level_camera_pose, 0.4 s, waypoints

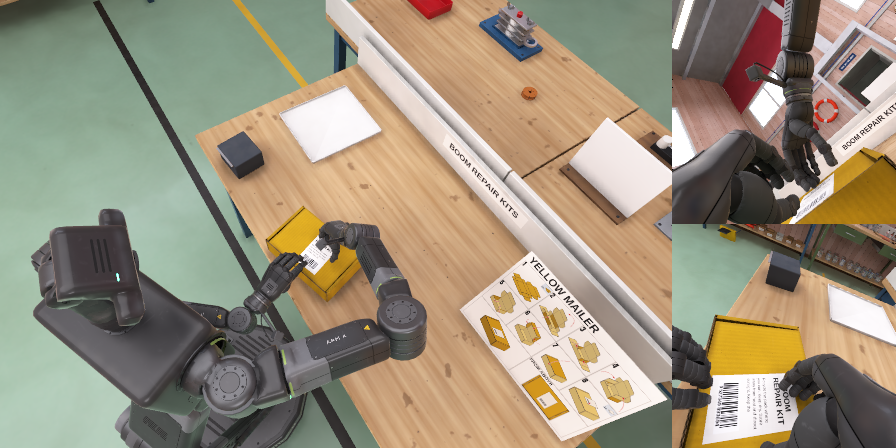R -8 1158 524, -19 96 -18, -35 11 93, 60, tips 15 9 124, 21 84 126, 3 84 126, -12 87 122, -27 87 109. L -86 1147 462, 53 47 70, -36 88 -32, 14, tips 15 -33 124, 21 -61 126, 4 -62 126, -13 -62 122, -27 -64 109. Base. Camera 2060, 1 89 46, 100 -1 0
R498789381481596482465511593060t500500500i500500500m500500500r500500500l500500500 L478787365553547570464588468014t500500500i500500500m500500500r500500500l500500500 B500500500

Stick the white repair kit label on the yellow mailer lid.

R498788380480596478465514592059t500501500m501499500r499505500 L475785372545574550449567446014i500501500
